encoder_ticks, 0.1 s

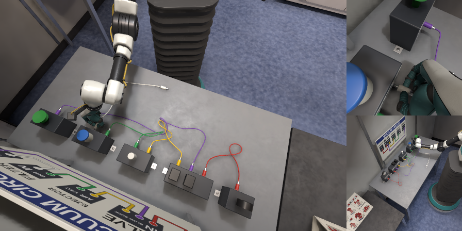R joints 34 10 56 -13 -80 116, 575 -397 29, 43 18 -88, -32 -88 -34, 1, tips 17 35 105, 19 57 107, 6 45 63, -10 43 56, -22 42 51. Torso joints 449. Base. Camera 789 -69 718, -35 1 -94, 3 100 0
2433,2165,2688,1895,1142,3370,1,17,35,105,19,57,107,6,45,63,-10,43,56,-22,42,51,449,0,0,2048

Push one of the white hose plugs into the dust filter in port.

2460,2162,2649,1891,1144,3383,0,21,57,91,24,34,90,6,45,63,-10,43,56,-21,41,51,449,0,0,2048
